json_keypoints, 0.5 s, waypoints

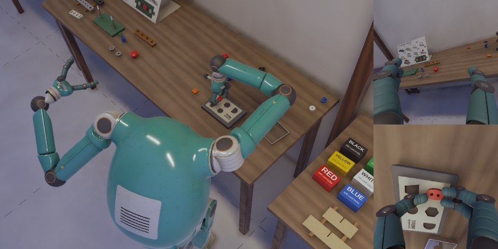R 462 -58 27, 0 0 -100, 98 -20 0, 22, tips 0 -23 130, 12 18 131, -12 16 131. L 262 499 221, 96 -27 -7, -27 -89 -36, 126, tips 0 75 145, 12 -74 147, -12 -74 147. Base. Camera -547 -493 1445, 48 30 -82, 41 -91 -10
{"right": {"points": [462.1, -57.6, 147.0, 440.9, -53.6, 27.1, 482.2, -61.9, 26.9], "thumb": [0.0, -22.5, 130.3], "index": [11.5, 17.8, 130.6], "middle": [-11.5, 15.6, 130.7]}, "left": {"points": [146.9, 531.1, 229.1, 242.4, 433.9, 194.8, 282.2, 564.6, 246.7], "thumb": [0.0, 75.2, 145.4], "index": [11.5, -74.1, 146.5], "middle": [-11.5, -74.1, 146.5]}, "base": [0.0, 0.0, 0.000]}

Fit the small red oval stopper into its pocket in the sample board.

{"right": {"points": [462.0, -57.6, 151.3, 438.3, -53.1, 31.4, 484.7, -62.4, 31.2], "thumb": [0.0, -25.6, 130.2], "index": [11.5, 20.8, 130.6], "middle": [-11.5, 18.7, 130.5]}, "base": [-0.1, -0.1, 0.000]}
